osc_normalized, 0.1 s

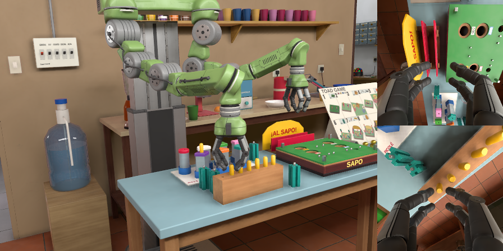R 650 -58 917, 0 0 -100, 64 77 0, 22, tips 18 -19 147, 18 19 147, -18 19 147, -18 -19 147. L 384 458 1000, 0 0 -100, 100 -5 0, 37, tips 18 27 147, 18 -26 147, -18 -26 146, -18 27 147. Base. Camera 1460 -588 1236, -88 43 -20, 45 89 -5

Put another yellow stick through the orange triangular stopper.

[0.000, -0.002, -0.027, 0.000, 0.000, 0.000, 0.79, 0.000, 0.007, 0.000, 0.000, -0.006, 0.000, 0.000, -0.006, 0.000, 0.000, 0.006, 0.000, 0.000, 0.000, 0.000, 0.000, 0.000, 0.000, 0.41, 0.000, 0.000, 0.000, 0.000, 0.000, 0.000, 0.000, 0.000, 0.000, 0.000, 0.000, 0.000, 0.000, 0.000, 0.000]
